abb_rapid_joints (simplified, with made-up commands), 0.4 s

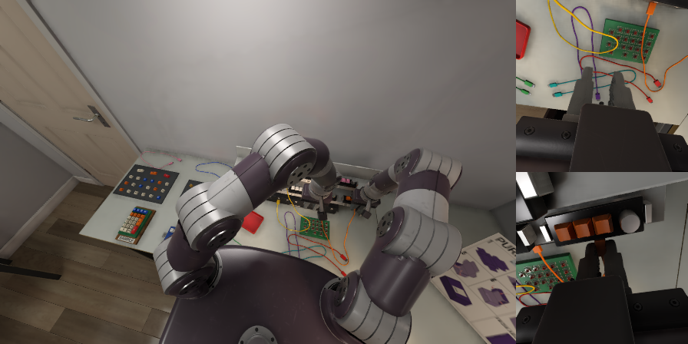R joints 19 48 27 80 5 21 -23, 474 -329 117, 7 1 -100, -2 -100 -1, 11. L joints -45 34 22 90 -6 32 49, 377 -110 231, 8 0 -100, 0 -100 0, 23. Torso joints 838. Base. Camera 11 14 905, 57 13 -81, 22 -97 0
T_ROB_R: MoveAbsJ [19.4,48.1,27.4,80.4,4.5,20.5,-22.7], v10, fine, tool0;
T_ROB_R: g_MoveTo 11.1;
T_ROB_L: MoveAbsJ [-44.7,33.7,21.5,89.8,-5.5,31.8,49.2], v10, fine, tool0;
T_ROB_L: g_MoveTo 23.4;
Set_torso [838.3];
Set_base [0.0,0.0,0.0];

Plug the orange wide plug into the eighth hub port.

T_ROB_R: MoveAbsJ [19.1,49.6,26.6,78.1,5.8,20.6,-23.7], v30, fine, tool0;
T_ROB_R: g_MoveTo 0.1;
T_ROB_L: MoveAbsJ [-44.4,34.3,21.3,89.1,-5.3,32.2,48.7], v10, fine, tool0;
Set_base [-0.2,0.0,0.0];
